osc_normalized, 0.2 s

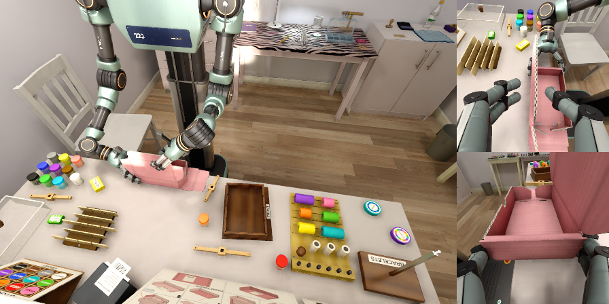R 361 -95 25, 0 90 -44, 100 0 0, 115, tips 0 -66 146, 12 66 147, -12 66 147. L 424 42 194, -4 -73 -69, -100 3 2, 36, tips 0 27 146, 12 -26 147, -12 -26 146. Base. Camera 905 373 817, -66 -10 -74, -16 99 1

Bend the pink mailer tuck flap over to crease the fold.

[0.000, 0.000, 0.000, 0.000, 0.000, 0.000, -0.59, 0.000, 0.000, 0.000, 0.000, 0.000, 0.000, 0.000, 0.000, 0.000, 0.000, 0.000, 0.000, 0.000, 0.000, 0.000, 0.55, 0.000, -0.038, 0.000, 0.000, 0.040, -0.001, 0.000, 0.031, -0.004, 0.000, 0.000, 0.000]
